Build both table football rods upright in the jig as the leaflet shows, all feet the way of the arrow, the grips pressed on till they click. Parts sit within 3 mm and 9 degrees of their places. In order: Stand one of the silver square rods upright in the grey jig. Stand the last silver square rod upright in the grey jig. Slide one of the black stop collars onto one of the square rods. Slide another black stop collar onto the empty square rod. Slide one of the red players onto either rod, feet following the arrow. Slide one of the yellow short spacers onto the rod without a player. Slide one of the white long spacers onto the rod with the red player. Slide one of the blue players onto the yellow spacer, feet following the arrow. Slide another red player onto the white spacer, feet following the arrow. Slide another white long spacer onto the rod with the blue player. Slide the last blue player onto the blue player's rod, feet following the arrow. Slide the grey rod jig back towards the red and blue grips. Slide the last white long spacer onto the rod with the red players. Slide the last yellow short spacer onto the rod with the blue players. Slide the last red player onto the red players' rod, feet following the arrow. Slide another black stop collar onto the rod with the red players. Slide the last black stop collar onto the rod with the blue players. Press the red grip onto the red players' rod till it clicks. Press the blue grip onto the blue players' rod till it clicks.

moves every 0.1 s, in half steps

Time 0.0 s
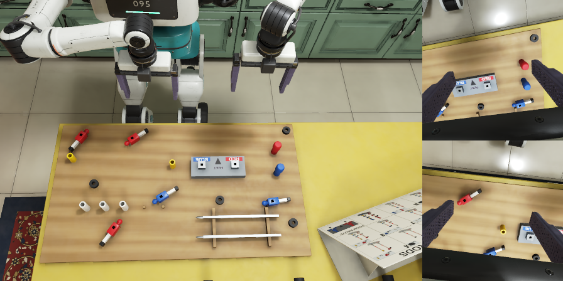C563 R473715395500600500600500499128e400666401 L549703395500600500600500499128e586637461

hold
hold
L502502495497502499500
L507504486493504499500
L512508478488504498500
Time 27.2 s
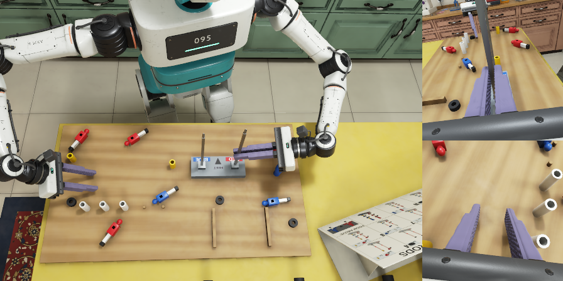C563 R426763345560579514524500403043e369685404 L535740360403526498498500600007e620722433

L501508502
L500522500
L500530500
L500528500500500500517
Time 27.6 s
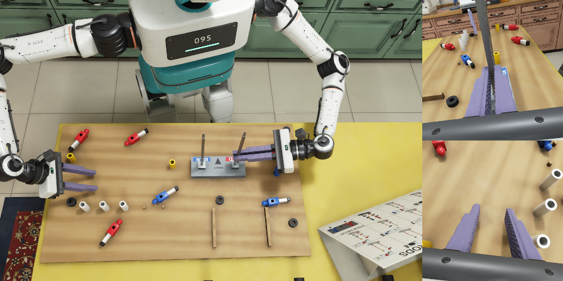C563 R426763345560579514524500403043e369685404 L535744360403526498498500600007e619723434

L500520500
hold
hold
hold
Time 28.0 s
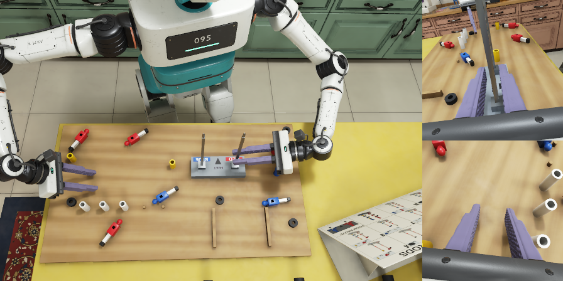C563 R426763345560579514524500403043e369685404 L535746360403526498498500600024e619724434

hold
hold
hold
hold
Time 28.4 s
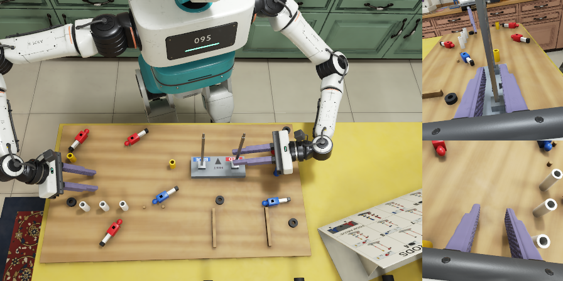C563 R426763345560579514524500403043e369685404 L535746360403526498498500600024e619724434

hold
hold
R500482500 L527492502
R500464500500500500512 L555484503500500500530
R500454500 L571480505499500498500
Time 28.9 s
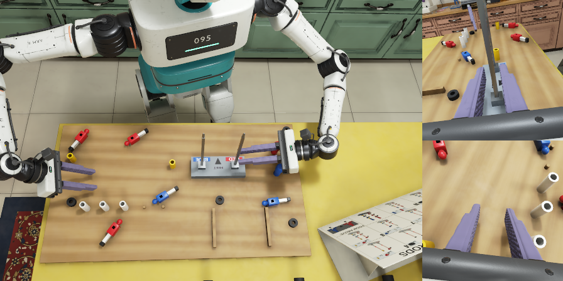C563 R426760345560579514524500403043e369685406 L541744360403526498498500600024e620723435

R497454497e500506511 L573480513500500496500
R487462490 L570482534500504485500
R476472479 L567488557500506474500
R464478465501500497500 L570494571500506463500
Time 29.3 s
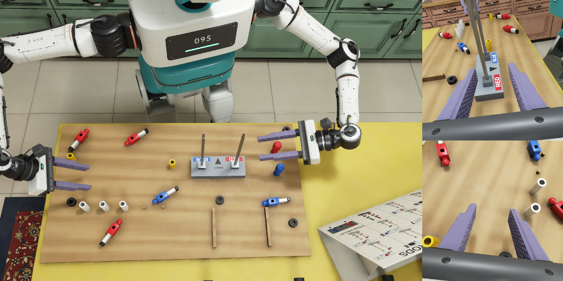C563 R423751342560579514523500403055e369686406 L557740367407536499499500600054e627715442

R456484456 L575504582500506457500e539432564
R454494452 L578514585501506456500
R460504456 L579524582501504456500
R470518465 L576538575500502459500
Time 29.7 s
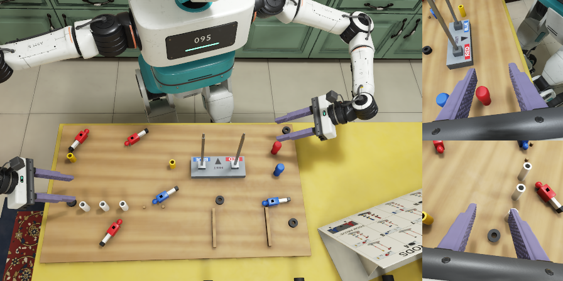C563 R413749333561578515524500403055e372685397 L574743385424565502502500600054e634702458

R479528476499500503488 L571548568499500466488
R488542487 L551556550501500476500
R494550496 L529562529500500485500
R497550497 L513566512
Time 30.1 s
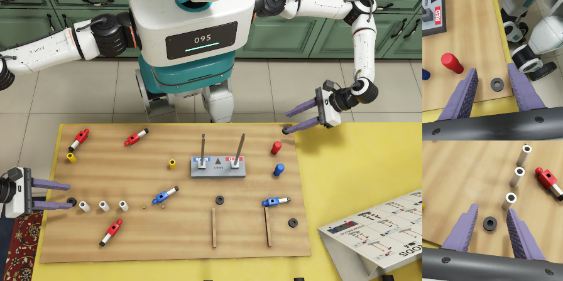C563 R410758329560579515524500403042e374685392 L585755396438578501502500600042e635696469

R499542498 L503562503
R500522500 L500538500
R500508500 L500512500
hold
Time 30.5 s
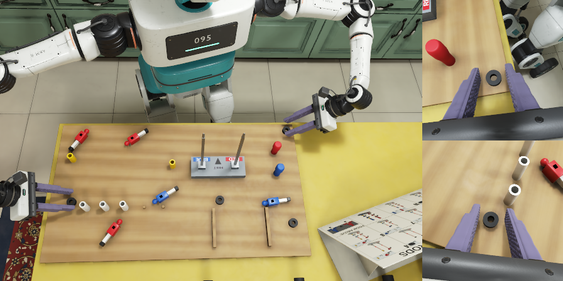C563 R410763329560579514524500403043e374686390 L586764396438579501502500600042e635698469

hold
R500514500 L499514498
R498526501500500500460 L497526499500500500460
R498520501500500500460 L498520501502500499460
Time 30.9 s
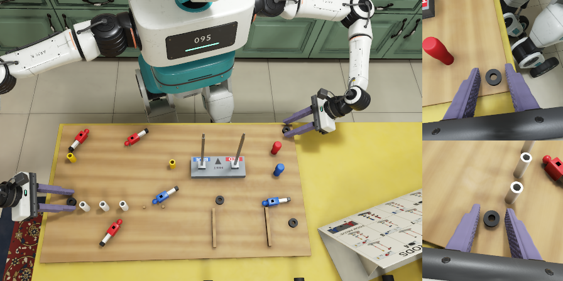C563 R410766329560579515524500403043e375686389 L585766396438579501502500600042e635699469

R500506500500500500460 L500508500500500500460
R500500500500500500461
L500500500500500500460
hold
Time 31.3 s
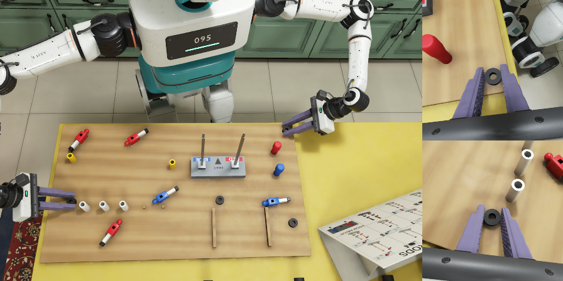C563 R410767329560579515524500403027e375686389 L585767396438579501502500600027e635699468

R500496500 L500494500
R500472500 L500470500
R500444500 L500444500
R501432502 L500432500
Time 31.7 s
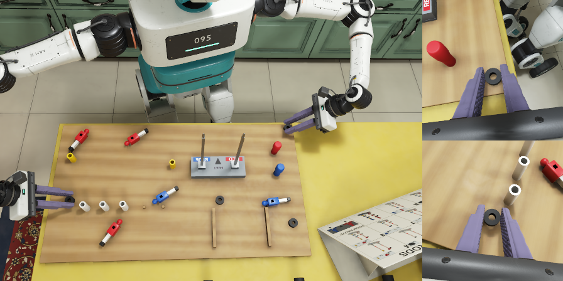C563 R410761329560579514524500403027e374685391 L585761396439579501502500600027e635697469

R501436502 L500436500
R500462500 L500462500
hold
R500500500
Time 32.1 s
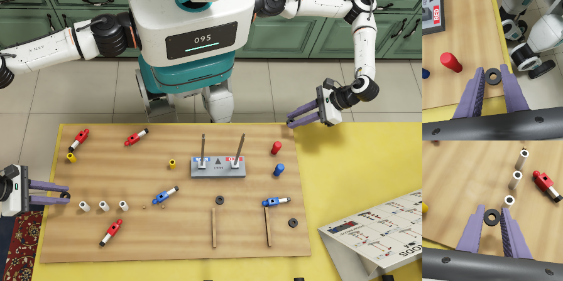C563 R410752329560579514524500403027e373685393 L585752396438579501502500600027e635695470

R500500500
R504498500
R525486507
R549472514
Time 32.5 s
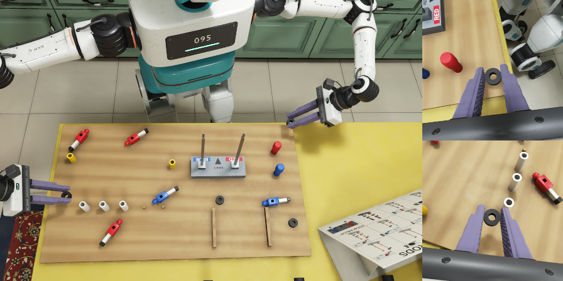C563 R412751330560579515524500403027e373685394 L585752396438579502502500600027e635695470

R571458520
R586450525501500502500
R591446527
R594446528
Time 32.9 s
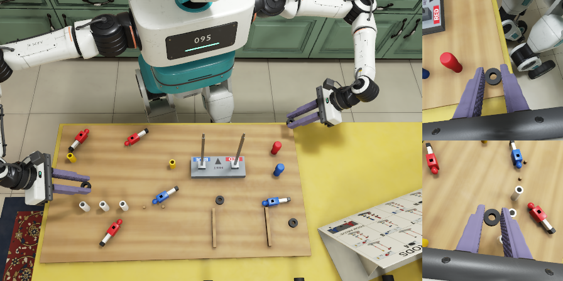C563 R430741335558580514524500403027e371684398 L585752396438579502502500600027e635695470

R593446527
R594444528
R594444528
R592444529
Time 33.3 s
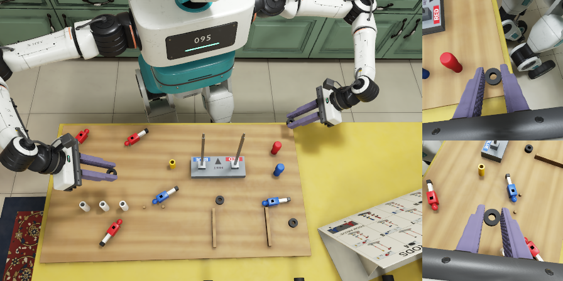C563 R451729341558580514523500403027e372683395 L585752396438579502503500600027e635695470

R591444527500500496500
R591444527e517480463 Le502500499
R592444529
R593442527
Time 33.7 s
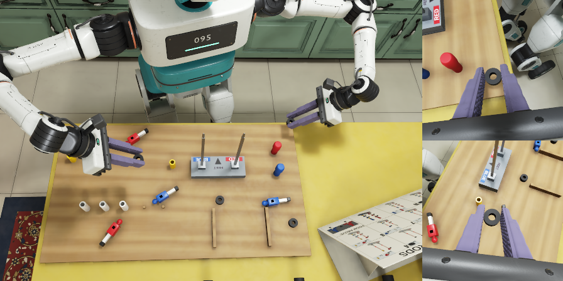C563 R471716347559579514523500403027e376679387 L585752396438579502503500600027e635695470

R593446527 L500500500
R593446527
R594448528e548456448
R594450528
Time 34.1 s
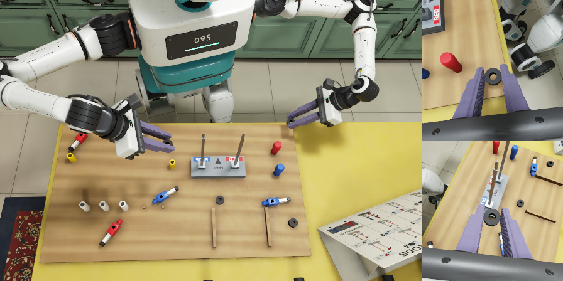C563 R491705353559579514524500403027e386671375 L585752396438579502503500600027e635695470

R592454525
R587462522
R570480519
R549498514
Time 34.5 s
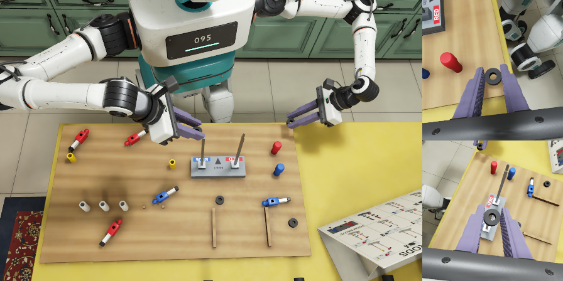C563 R508697358559579515524500403027e399663365 L585752396438579502502500600027e635695470

R525512507e515490494
R507520501
R500522500
R497524499
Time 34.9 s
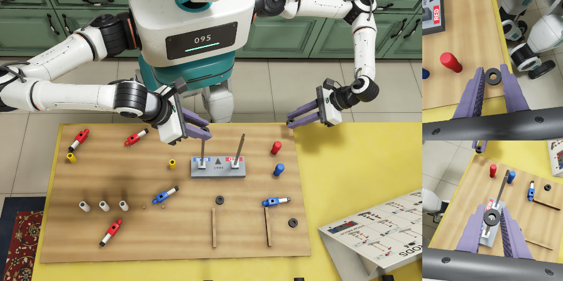C563 R513701359560579514523500403027e400662364 L585752396438579501502500600027e635695470

R497514499
R500504500
hold
hold
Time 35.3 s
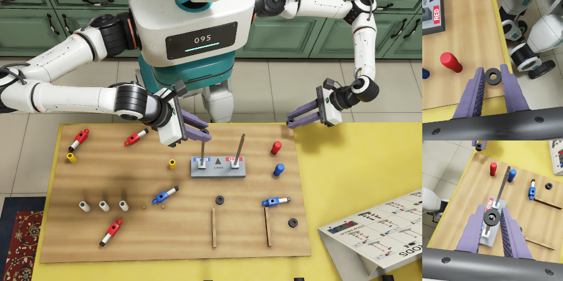C563 R513703359560579514523500403027e400663364 L585752396438579501502500600027e635695470

R500514500
R500528500
R500546500
R498560501
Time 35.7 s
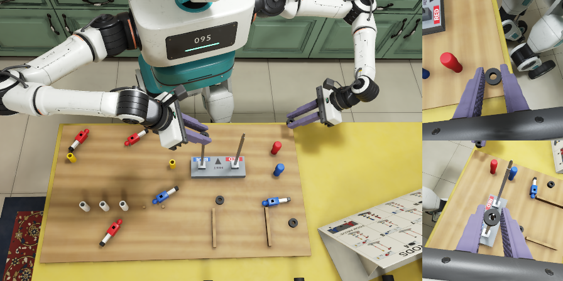C563 R513708359560579514524500403027e399665363 L585752396438579501502500600027e635695470

R499578498
R499592498
R500598500e496532495
R498598501e502528495
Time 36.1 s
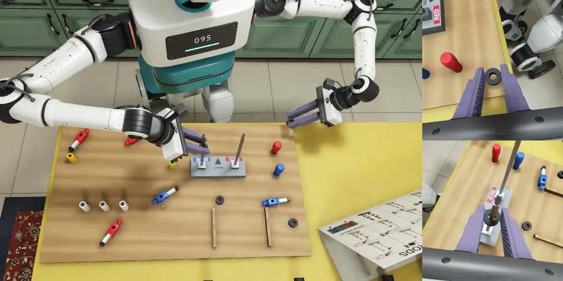C563 R513728359560579515524500403027e399673362 L585752396438579501502500600027e635695470

R500598500e501532493
R500598500e505534491
R500590500
R498580501
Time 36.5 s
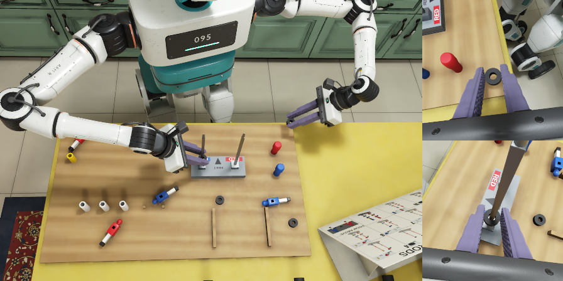C563 R513747359560579515524500403027e400680360 L585752396438579501502500600027e635695470

R497558499
R499534498500500500517
R500514500
R500504500
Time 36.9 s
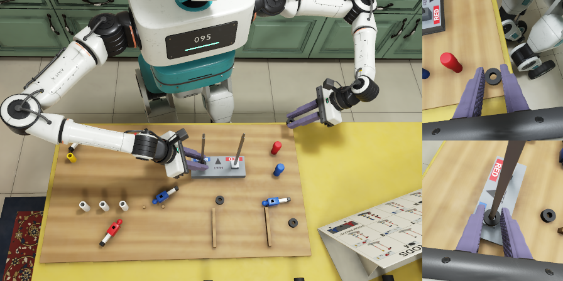C563 R513757359560578515524500403028e401684360 L585752396438579501502500600027e635695470

hold
hold
hold
hold
R488484498 L486480493
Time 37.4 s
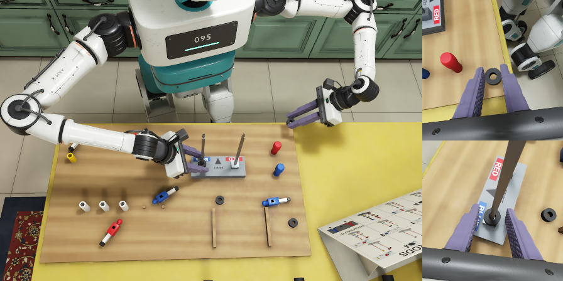C563 R513757359560579515524500403044e401684360 L585752396438579502502500600027e635695470

R476468495 L472456484
R464454491 L460436476500502500500
R459448491500500500504 L455426469501502502500
R460456493 L451420464
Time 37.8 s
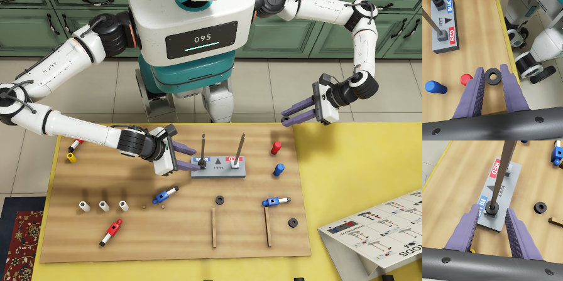C563 R505747357560579514523500403044e394681365 L576738390438579502503500600027e635697462

R459470500501496502500 L450420462499502503500e498498432
R453486511501492502500e468494533 L449420460e494496429
R446496522501490502500 L450420458e490494422
R438504534501486502500 L448424457502500504500
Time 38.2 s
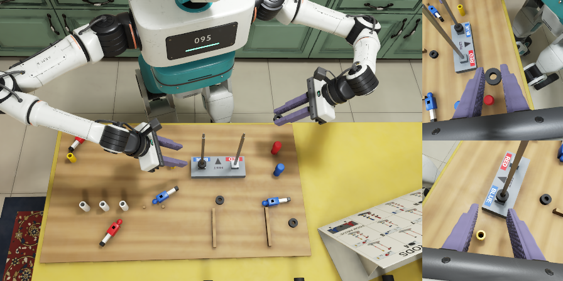C563 R494744361558579518529500404048e386680373 L565720381438578503504500600027e634696446

R431510542500482500500 L446428453
R428510545500480500500 L443432450
R426510546500480500500 L441434451
R427512548501480502500 L438438450497498499500
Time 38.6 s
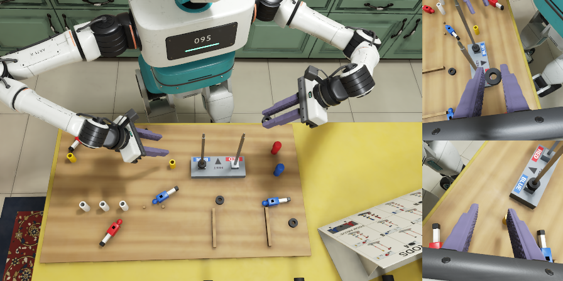C563 R478747370556579525543499410048e376684387 L552705371437578503504499600027e628692427

R427514548501480502500 L434444451
R428514545502482499500 L436456455499498498500
R430516544502482499500 L442470459499496498500
R435518542501482502500 L457490470
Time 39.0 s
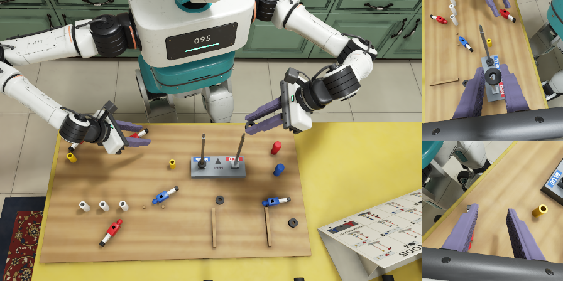C563 R462750381552579533555499416048e370686403 L539696361439579502503499600027e618685412

R444520536501484502490 L475508482
R459526526501488502500 L490520491
R474530515501494502488 L497522497
R488536507 L500522500
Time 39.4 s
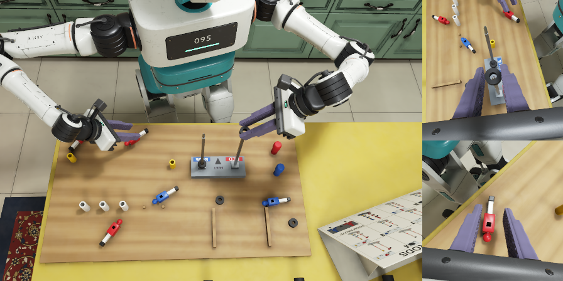C563 R454756386549579537560500420036e368686411 L537700360438579502502500600027e616686410

R496538502501498502500 L501520502
R500524500 L500512500
R499508498500500500500
hold
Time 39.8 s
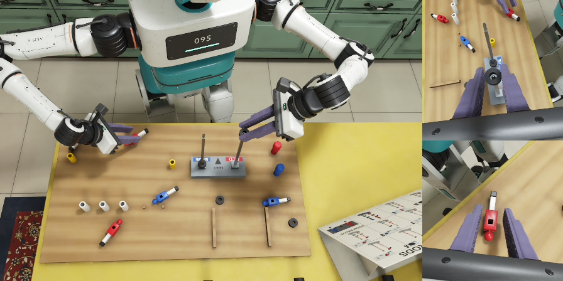C563 R454760386549579538561500421036e368685409 L537703360438579502502500600027e617688411

L501500502499500498500
hold
R500502500 L500502500
R500516500 L500514500
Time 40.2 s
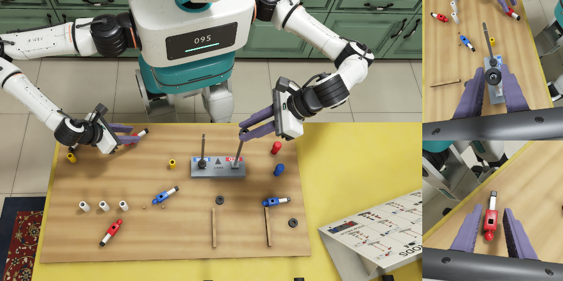C563 R454761386549579537561500421036e368685409 L537703360439579501502500600027e617688411

R500532500500498500500 L500528500
R500534500 L502544499
R500526500500500500464 L500560500
R501514502 L500578500
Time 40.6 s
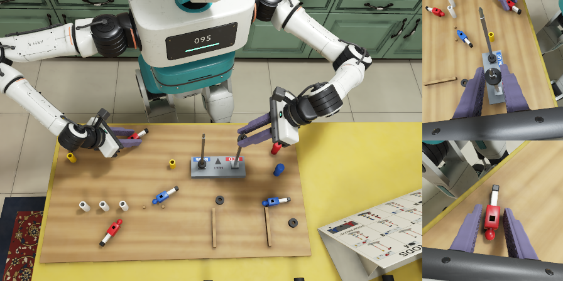C563 R454767386549579538562500421036e369685406 L537714360439579501502500600027e618693413

L500592500
L500598500
L500598500e505540522
L500598500e505534522
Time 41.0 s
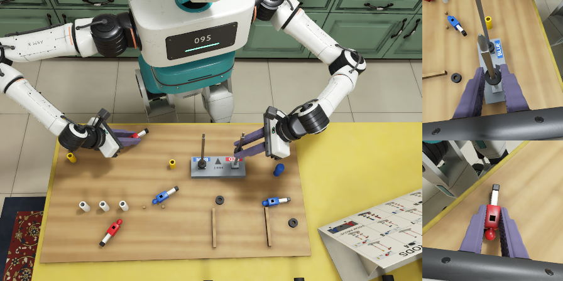C563 R454767386549579538562500421022e369685406 L537736360439579502503500600027e619703417

L502598499e499540520
L502592499e496540517
Re500504504 L500580500
L501556502
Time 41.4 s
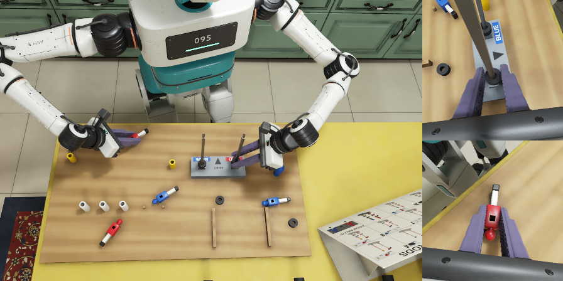C563 R454767386549579538561500421022e369685406 L537755360439579502502500600027e619711421

L500534500500500500517
R500500500 L500516500
L500506500
hold
